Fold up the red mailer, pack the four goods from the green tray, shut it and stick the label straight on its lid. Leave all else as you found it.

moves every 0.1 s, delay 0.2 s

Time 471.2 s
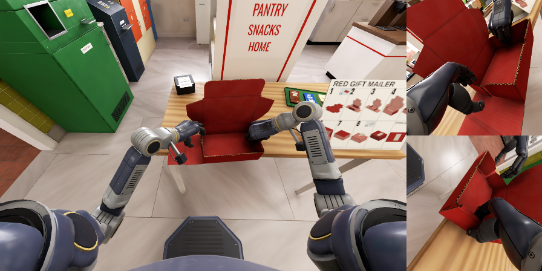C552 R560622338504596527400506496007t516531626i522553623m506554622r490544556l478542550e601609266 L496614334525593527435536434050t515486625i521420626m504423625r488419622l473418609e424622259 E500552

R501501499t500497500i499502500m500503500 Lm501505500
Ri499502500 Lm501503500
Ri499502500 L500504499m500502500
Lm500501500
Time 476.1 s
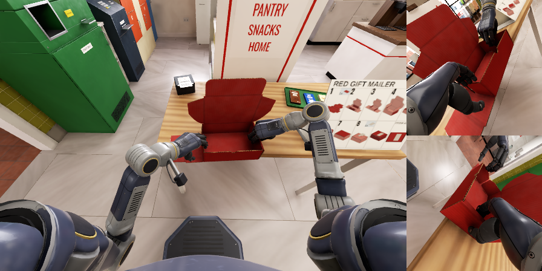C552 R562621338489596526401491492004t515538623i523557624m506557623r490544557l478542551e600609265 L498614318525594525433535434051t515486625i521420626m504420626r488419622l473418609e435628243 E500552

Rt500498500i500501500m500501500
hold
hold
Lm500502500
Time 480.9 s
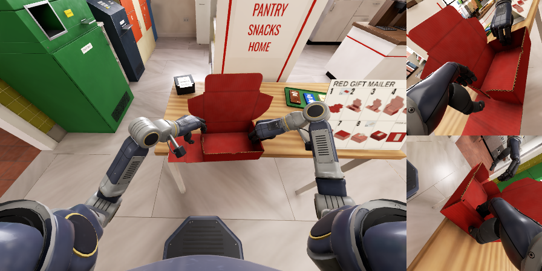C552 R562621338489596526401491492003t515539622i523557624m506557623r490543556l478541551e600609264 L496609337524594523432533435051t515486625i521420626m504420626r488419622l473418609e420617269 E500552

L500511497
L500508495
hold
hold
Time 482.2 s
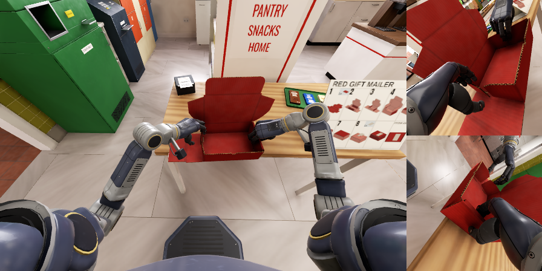C552 R563622339488595527401490492004t515538622i523557624m506557624r490544555l478542551e600610265 L496614337525594525432535436052t515486625i521420626m504419625r488419622l473418609e423621264 E500552

hold
Rt502513495i500497499 Lm500501501
R501521499
R501518499
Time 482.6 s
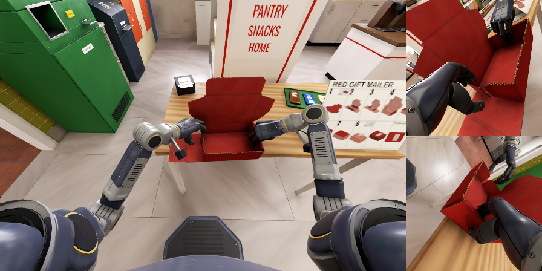C552 R563622339489595529401490492005t515536623i523556624m506556624r490544555l478542551e600611265 L497614338525594525432535436052t515486625i521420626m504419626r488419622l473418609e424621264 E500552

R501511499e501500499 Lm500501500
R500505499e503498501
R500504499
Rt502514496i499495499
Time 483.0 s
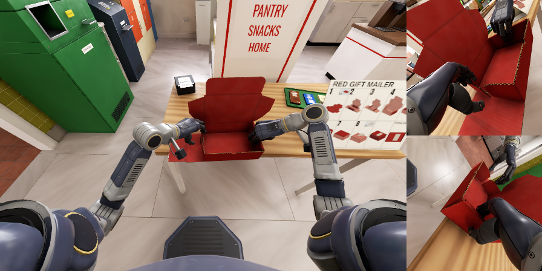C552 R562622339489596527401491492005t515537623i523557624m506557624r490544555l478542551e601610265 L496613337525593525432536436051t515486625i521420626m504420625r488419622l473418609e423621264 E500552

hold
hold
R500503499t503516494i499494497m499493497 L498491498498501501500
R500502499t502512496i499495498m499494498 L494479494498502501500m500499502e487487516
Rt501504498i500498499m500498499 L486480486499503501500m500499500e486491505
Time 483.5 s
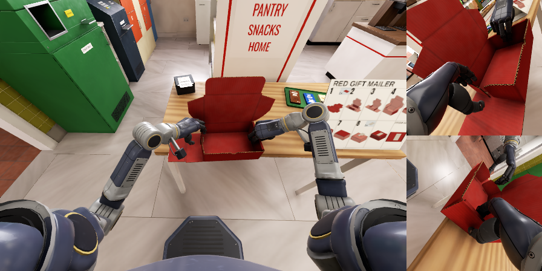C552 R562622338489596527401491492005t514537623i523557625m506557624r490543555l478542551e600609264 L496613337525594524432535436051t515486625i521420626m504420625r488419622l473418609e422620265 E500552

R500502499t500499500i500501500m501501500 L478490477498504502500
Rt500497500i500502500m501502500 L474495473498506502500m500500499
R500499499t500499500i500501500m500501500 L473497473498506502500
R499487499t500499500i500502500m500502500 L473497473498506503500
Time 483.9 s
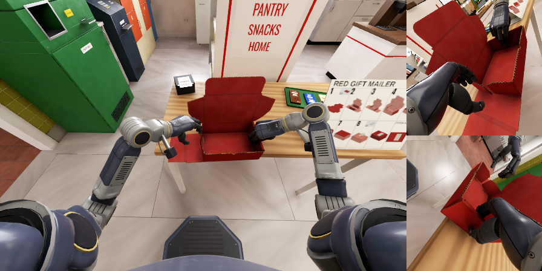C552 R562622338489596526401491492007t514536623i523558625m507558624r490543555l478542551e600609264 L489606330524595521428532439052t515486625i521420626m504419626r488419622l473418609e417618262 E500552

R499473499t500496500i500504500m500504500 L475497474498506503500
R499464499t500492500i500508500m500508500r500498504l500499501 L484498484
R497463499t500494501i501505501m500505501r500499504l501497504 L495500494
R493474499500500499500t501492501i501508501m500508501r500498507l501498506
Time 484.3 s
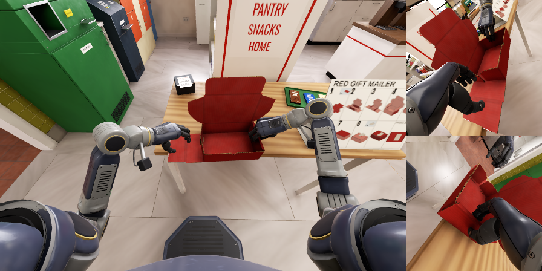C552 R562614338489596525401491492014t514532623i523562625m507562624r490543556l478542551e603605268 L478605319522596517422528444051t515486625i521420626m504420625r488419622l473418609e415620254 E500552

R489487499499500498500i501505501m500505501l500500504
R486495498499501498500t501493500i500507500m500507500r500500503l500500503 L499500499
R485498498499501498500t500497500i500502500m500502500r500500502
R485499498499501498500t500494500i500506500m500506500r500500502e499497505
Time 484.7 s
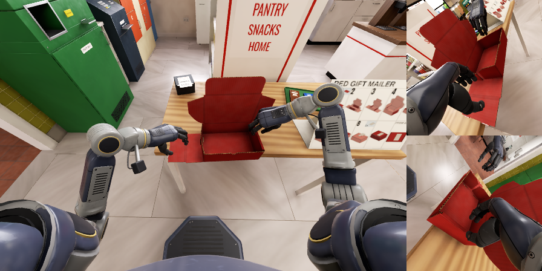C552 R559604338491597525401493493031t515524624i524570626m507570626r490540563l478540557e604602272 L478605318522596517422528444051t515486625i521420626m504420625r488419622l473418609e415620254 E500552

R485500498499501498500t500497500i500503500m500503500l501500501e500497505
R484500498500501498500t500494500i500506500m500507500r500500502l501500501
R484499498500501498500t500497500i500503500m500503500
R485499498499501498500t500493500i500506500m500506500l500499501
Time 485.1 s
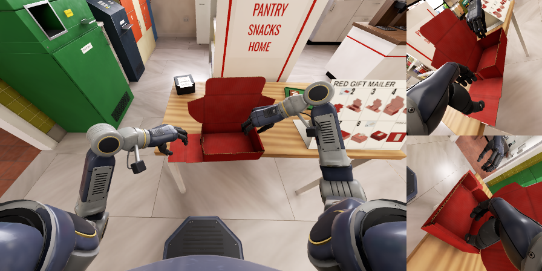C552 R553604337494597523400495494041t515519624i524575626m507575626r490541565l478540558e603601274 L478605318522596517422528444051t515486625i521420626m504420625r488419622l473418609e415620254 E500552

R485500499499501497500t500497500i500503500m500502500
R485501499499501498500t500493500i500506500m500506500
R486504498499501498500t500497500i500503500m500503500
R490517498t500496500i500504500m500504500
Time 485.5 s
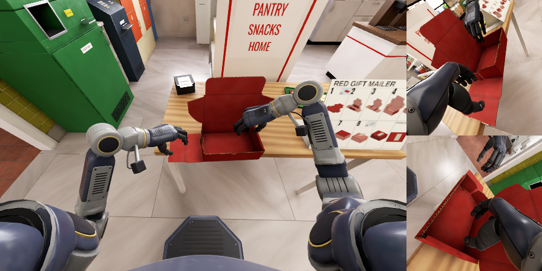C552 R546604337498598522400499496052t515513624i524581626m507581626r490541566l479539559e602600277 L478605318522596517422528444051t515486625i521420626m504420625r488419622l473418609e415619254 E500552

R495530498
R499537499
R500538499e493517481
R500532499
